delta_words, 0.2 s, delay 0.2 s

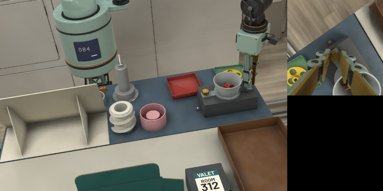R 325 934 1194, 0 100 0, -57 0 -82, 26. Camera 1037, -6 63 78, 99 10 0

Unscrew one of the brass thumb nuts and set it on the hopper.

R right 0 ccw 33 close 9
